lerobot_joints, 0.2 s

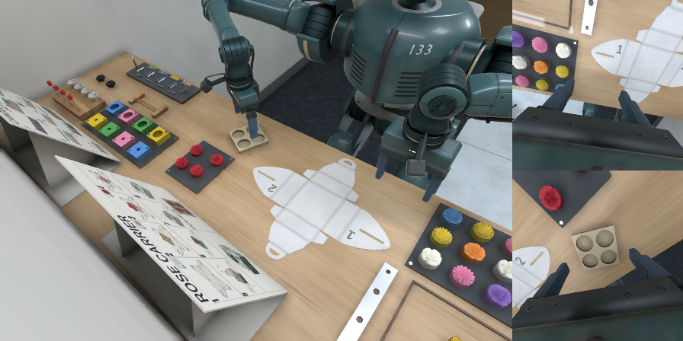R joints 129 71 -123 131 -78 86 -97, 334 -280 70, 0 0 -100, -46 -89 0, 110. L joints 127 45 -107 118 -63 87 -112, 366 164 153, 0 0 -100, 0 -100 0, 82. Torso joints 255. Base. Camera 806 226 659, -45 -47 -76, -64 76 -9
{"right_j1.pos": 129.4, "right_j2.pos": 70.7, "right_j3.pos": -123.0, "right_j4.pos": 130.5, "right_j5.pos": -77.8, "right_j6.pos": 85.7, "right_j7.pos": -96.5, "right_grip.pos": 100, "left_j1.pos": 127.4, "left_j2.pos": 45.4, "left_j3.pos": -107.3, "left_j4.pos": 118.3, "left_j5.pos": -62.8, "left_j6.pos": 87.3, "left_j7.pos": -111.8, "left_grip.pos": 74, "t1.pos": 255.1, "forward.pos": 0.0, "left.pos": 0.0, "turn_left.pos": 0.0}

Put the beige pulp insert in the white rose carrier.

{"right_j1.pos": 126.7, "right_j2.pos": 71.2, "right_j3.pos": -123.8, "right_j4.pos": 131.2, "right_j5.pos": -81.0, "right_j6.pos": 83.7, "right_j7.pos": -96.4, "right_grip.pos": 100, "left_j1.pos": 126.9, "left_j2.pos": 54.0, "left_j3.pos": -109.6, "left_j4.pos": 125.2, "left_j5.pos": -66.6, "left_j6.pos": 87.4, "left_j7.pos": -113.1, "left_grip.pos": 74, "t1.pos": 255.7, "forward.pos": -0.1, "left.pos": 0.0, "turn_left.pos": 0.0}
